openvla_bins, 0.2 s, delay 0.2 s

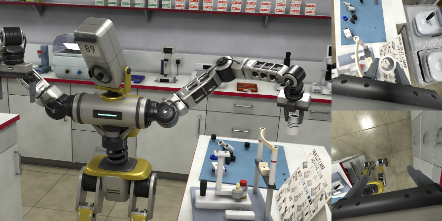R -517 -45 1383, -4 96 28, -99 -8 14, 110. L 487 32 1524, 21 72 66, 87 18 -47, 41. Base. Camera 846, 4 -96 -28

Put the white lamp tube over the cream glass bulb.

128 128 128 128 128 128 255 115 125 121 127 128 128 71 128 128 128
